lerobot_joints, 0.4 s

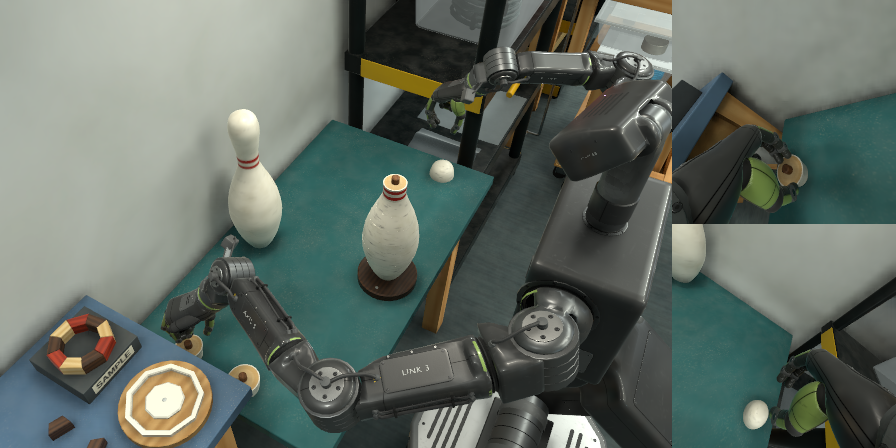R joints 71 89 -60 126 -110 74 -132, 409 -380 191, -1 0 -100, 99 -16 -1, 34, tips 15 22 124, 24 71 125, 7 71 125, -10 40 66, -22 39 59. L joints 75 38 -77 68 45 -70 63, 660 315 71, 0 1 -100, -88 -47 0, 34, tips 15 -22 124, 24 -71 125, 6 -71 125, -10 -40 66, -21 -39 59. Torso joints 278. Base. Camera 78 777 1128, 32 -59 -74, -88 -47 -1
{"right_j1.pos": 71.0, "right_j2.pos": 89.3, "right_j3.pos": -59.7, "right_j4.pos": 126.1, "right_j5.pos": -110.1, "right_j6.pos": 74.3, "right_j7.pos": -132.1, "right_grip.pos": 36, "right_thumb_x.pos": 14.8, "right_thumb_y.pos": 22.1, "right_thumb_z.pos": 124.4, "right_index_x.pos": 23.9, "right_index_y.pos": 71.3, "right_index_z.pos": 125.1, "right_middle_x.pos": 6.5, "right_middle_y.pos": 71.3, "right_middle_z.pos": 124.9, "right_ring_x.pos": -10.1, "right_ring_y.pos": 40.3, "right_ring_z.pos": 65.7, "right_little_x.pos": -21.6, "right_little_y.pos": 39.4, "right_little_z.pos": 59.2, "left_j1.pos": 75.5, "left_j2.pos": 38.5, "left_j3.pos": -77.2, "left_j4.pos": 68.2, "left_j5.pos": 45.5, "left_j6.pos": -70.1, "left_j7.pos": 62.9, "left_grip.pos": 36, "left_thumb_x.pos": 14.7, "left_thumb_y.pos": -22.0, "left_thumb_z.pos": 124.3, "left_index_x.pos": 23.9, "left_index_y.pos": -71.0, "left_index_z.pos": 125.2, "left_middle_x.pos": 6.5, "left_middle_y.pos": -71.4, "left_middle_z.pos": 125.1, "left_ring_x.pos": -10.2, "left_ring_y.pos": -39.9, "left_ring_z.pos": 65.9, "left_little_x.pos": -21.1, "left_little_y.pos": -39.3, "left_little_z.pos": 59.4, "t1.pos": 278.5, "forward.pos": 0.0, "left.pos": 0.0, "turn_left.pos": 0.0}

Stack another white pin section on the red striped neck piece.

{"right_j1.pos": 63.9, "right_j2.pos": 93.3, "right_j3.pos": -65.6, "right_j4.pos": 124.4, "right_j5.pos": -119.2, "right_j6.pos": 64.6, "right_j7.pos": -124.9, "right_grip.pos": 36, "right_thumb_x.pos": 14.6, "right_thumb_y.pos": 22.2, "right_thumb_z.pos": 124.4, "right_index_x.pos": 23.9, "right_index_y.pos": 71.8, "right_index_z.pos": 125.1, "right_middle_x.pos": 6.5, "right_middle_y.pos": 71.5, "right_middle_z.pos": 124.9, "right_ring_x.pos": -10.1, "right_ring_y.pos": 40.5, "right_ring_z.pos": 65.6, "right_little_x.pos": -21.5, "right_little_y.pos": 39.4, "right_little_z.pos": 59.3, "left_j1.pos": 75.1, "left_j2.pos": 38.4, "left_j3.pos": -77.0, "left_j4.pos": 66.0, "left_j5.pos": 45.8, "left_j6.pos": -68.5, "left_j7.pos": 61.3, "left_grip.pos": 36, "left_thumb_x.pos": 14.6, "left_thumb_y.pos": -22.2, "left_thumb_z.pos": 124.3, "left_index_x.pos": 23.9, "left_index_y.pos": -71.4, "left_index_z.pos": 125.1, "left_middle_x.pos": 6.4, "left_middle_y.pos": -71.6, "left_middle_z.pos": 125.2, "left_ring_x.pos": -10.3, "left_ring_y.pos": -40.3, "left_ring_z.pos": 65.2, "left_little_x.pos": -20.8, "left_little_y.pos": -39.3, "left_little_z.pos": 59.2, "t1.pos": 278.5, "forward.pos": 0.0, "left.pos": -0.1, "turn_left.pos": 0.0}
